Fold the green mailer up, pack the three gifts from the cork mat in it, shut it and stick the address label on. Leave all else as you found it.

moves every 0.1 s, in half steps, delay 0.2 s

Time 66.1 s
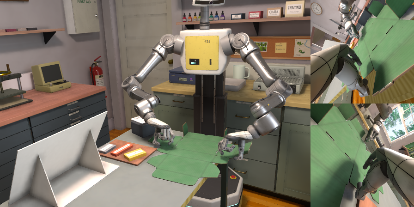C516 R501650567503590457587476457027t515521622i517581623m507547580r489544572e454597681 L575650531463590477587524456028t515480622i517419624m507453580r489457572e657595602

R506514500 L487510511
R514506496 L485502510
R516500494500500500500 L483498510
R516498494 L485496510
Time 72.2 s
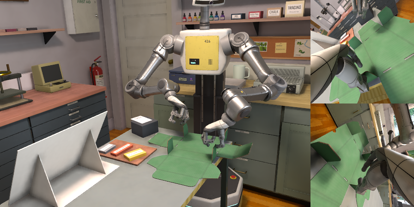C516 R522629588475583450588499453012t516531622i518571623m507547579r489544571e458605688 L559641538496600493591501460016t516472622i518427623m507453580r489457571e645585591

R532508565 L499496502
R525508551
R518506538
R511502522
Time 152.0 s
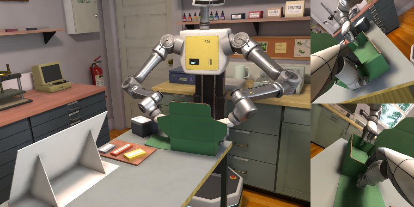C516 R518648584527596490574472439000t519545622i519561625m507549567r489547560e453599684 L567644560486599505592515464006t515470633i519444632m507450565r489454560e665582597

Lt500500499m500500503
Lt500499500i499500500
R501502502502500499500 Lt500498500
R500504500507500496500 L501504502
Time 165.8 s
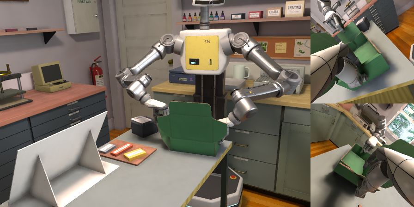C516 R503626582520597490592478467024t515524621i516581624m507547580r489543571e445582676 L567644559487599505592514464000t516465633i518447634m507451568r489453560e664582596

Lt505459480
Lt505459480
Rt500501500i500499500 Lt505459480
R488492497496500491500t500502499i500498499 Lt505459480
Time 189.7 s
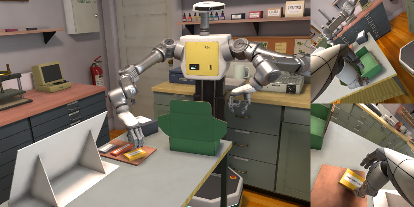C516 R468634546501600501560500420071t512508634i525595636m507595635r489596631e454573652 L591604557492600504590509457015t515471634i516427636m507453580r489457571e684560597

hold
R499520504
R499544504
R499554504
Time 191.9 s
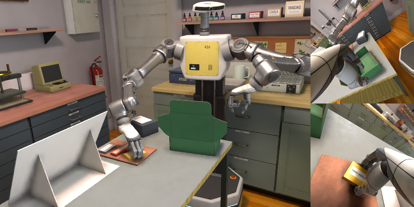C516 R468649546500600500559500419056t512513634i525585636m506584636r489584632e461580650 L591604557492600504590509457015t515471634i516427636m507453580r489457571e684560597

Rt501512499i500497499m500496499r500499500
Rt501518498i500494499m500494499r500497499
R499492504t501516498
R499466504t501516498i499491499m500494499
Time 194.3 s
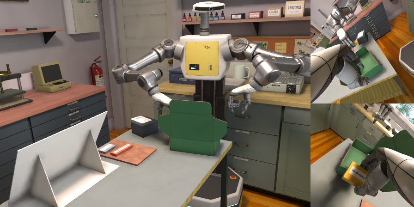C516 R511621582500600500589500454053t513514634i525583635m507583635r489583631e443575666 L591604557492600504590509457015t515471634i516427636m507453580r489457571e683560597

R592500459498490499500t501516498e568498434
R582508465t501516498
R568520473t501516498
R539534486t501516498i499492499
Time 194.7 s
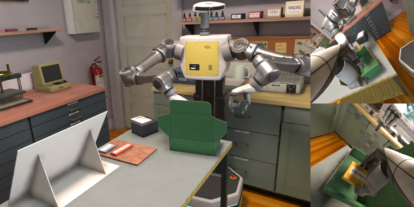C516 R530621574500600500593500463053t513514634i525583635m507583635r489583631e457575651 L591604557492600504590509457015t515471634i516427636m507453580r489457571e683560597

R513542497t501516498
R499530502t501516498
Rt501516498
R499500504500500500500t501516498
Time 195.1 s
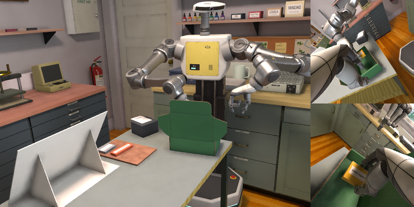C516 R542627569499600500593501464053t513514634i525583635m507583635r489583631e465579646 L591604557492600504590509457015t515471634i516427636m507453580r489457571e683560597

Rt501516498
R499502504t501516498
R499524502t501516498
R499548502t501516498
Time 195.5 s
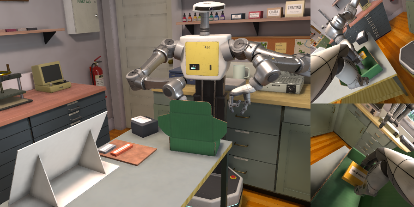C516 R542630569500600500593500464053t513514634i525583635m507583635r489583631e466580646 L591604557492600504590509457015t515471634i516427636m507453580r489457571e683560597

R499562504t501516498
R497560503t501516498
R497552503t501516498
R499542502t501516498
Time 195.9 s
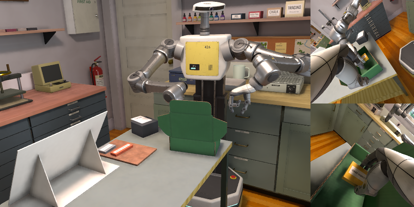C516 R542638569500600500593500464053t513514634i525583635m507583635r489583631e468584647 L591604557492600504590509457015t515471634i516427636m507453580r489457571e683560597

R499532504t501516498
R499522504t501512499i500494499m500496499
R499510502t500504500i500498500m500499500r500499500
Rt500499500i500501500m500501500r500501500
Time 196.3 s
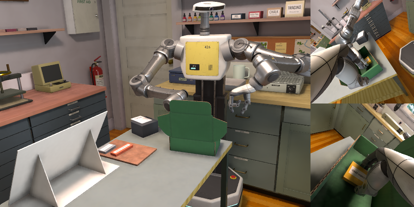C516 R542648569500600500593500464053t513514634i525583635m507583635r489583631e470589648 L591604557492600504590509457015t515471634i516427636m507453580r489457571e683560597

hold
Ri500501500m500501500r500501500
Rt500499500i500501500m500501500r500502500
Rt500497500i500503500m500503500r500503500
Rt499494500i500507500m500507500r500508500
Rt499497500
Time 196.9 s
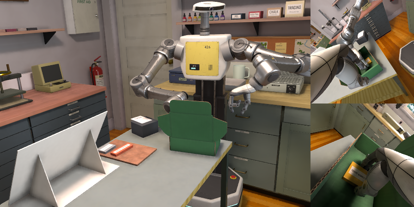C516 R542650569500600500593500464057t512512634i525585635m507585635r489585631e470590649 L591604557492600504590509457015t515471634i516427636m507453580r489457571e683560597

Rt500500499
R501494504t500502500
R501468504
R501436504
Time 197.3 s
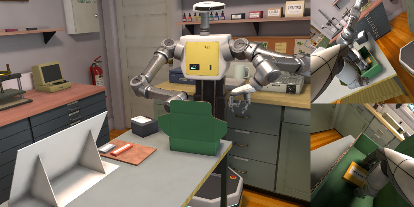C516 R542650569500600500593500464068t512508634i525592636m507592635r489592632e470590649 L591604557492600504590509457015t515471634i516427636m507453580r489457571e683560597

R500412506e481454486
R495402509500502500500
R484404514500510500500
R465418521500520500500
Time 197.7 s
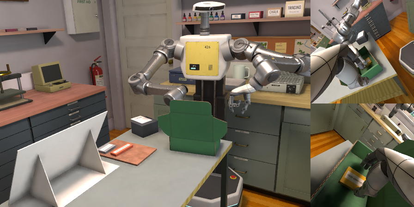C516 R542639569500600500593500464066t512509634i525592635m507592635r489593631e467584647 L591604557492600504590509457015t515471634i516427636m507453580r489457571e683560597

R442444528501528498500
R426470533502534499500t500498500i500502500m500502500r500502500
R417490537502538501500t499495500i500506500m500506500r500506500
R416496539500538500500t499492500i500509500m500509500r500509500
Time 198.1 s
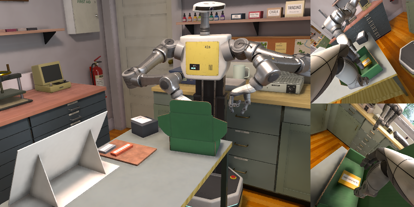C516 R535622573500600499588500452066t512509634i525592635m507592635r489593631e457578652 L591604557491600504590509457015t515471634i516427636m507453580r489457571e683560597

R416498539500536500500t498490500i500510500m500511500r500510500
R417500537500536500500t498489500i500511500m500511500r500511500
R415500537500538500500
R415500537502536501500
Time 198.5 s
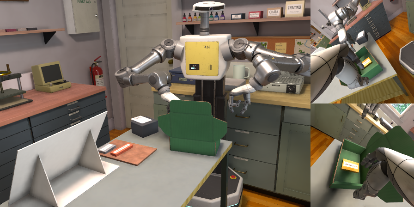C516 R518620581500600500571500430083t511502634i525601636m507601635r488602632e445579666 L591604557491600504590509457015t515471634i516427636m507453580r489457571e683560597

R415500537502536501500
R415500537500536500500
R414500532500536500500
R414500526501538502500
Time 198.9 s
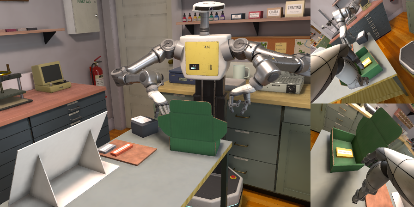C516 R500621588500600500549500413098t509494634i525609636m507608635r488609632e437581682 L591604557491600504590509457015t515471634i516427636m507453580r489457571e683560597

R411504513501538502500
R411506498500536500500
R412508482500536500500
R415510470499536502500
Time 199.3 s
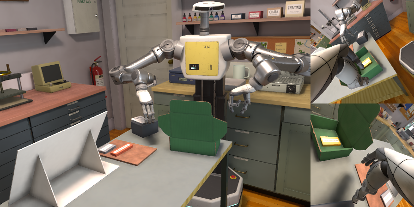C516 R484621593500600500527500404098t509494634i525609636m507608635r488609632e432581694 L591604557491600504590509457015t515471634i516427636m507453580r489457571e683560597

R417510464499538502500
R420512461499538502500
R420512459499536502500e512508470
R421514457499536502500e514504464
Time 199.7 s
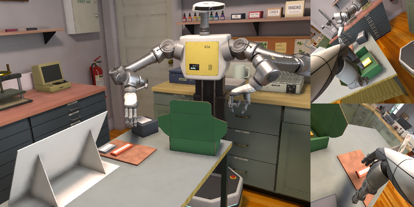C516 R465623588500600500500500400098t509494634i525609636m507608635r488609632e432582696 L591604557492600504590509457015t515471634i516427636m507453580r489457571e683560597

R426518454499538502500
R429522451499538502500
R435522449498532501500
R443522451498526501500
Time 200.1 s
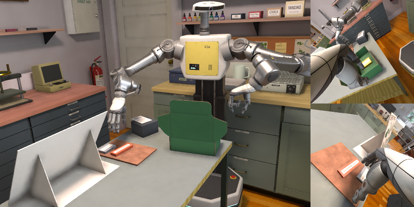C516 R445627578501600501469501405098t509494634i525609636m507608635r488609632e434583689 L591604557492600504590509457015t515471634i516427636m507453580r489457571e683560597

R454520458
R464518465499504502500
R479510480
hold
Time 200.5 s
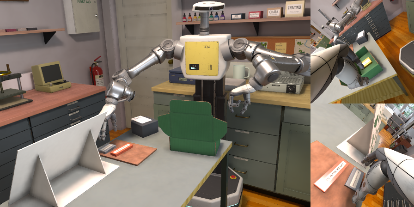C516 R433632568501600501452501412098t509494634i525609636m507608635r488609632e440585680 L591604557492600504590509457015t515471634i516427636m507453580r489457571e683560597

hold
R501498502498500501500
hold
hold
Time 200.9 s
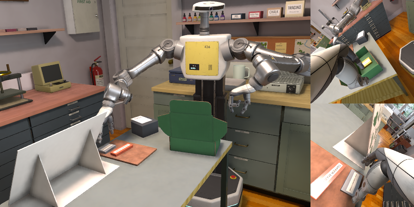C516 R430633565501600501452501412098t509494634i525609636m507608635r488609632e441585677 L591604557492600504590509457015t515471634i516427636m507453580r489457571e684560597

R501522502
R501546504
R499554504
R499548502
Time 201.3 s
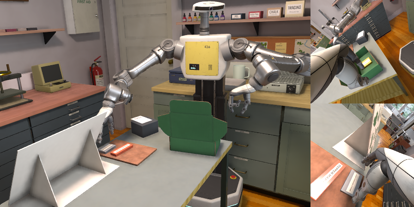C516 R430635565500600500452500412098t509494634i525609636m507608635r488609632e441586677 L591604557492600504590509457015t515471634i516427636m507453580r489457571e684560597

R501542504
R501532504
R501516502e505502491
hold
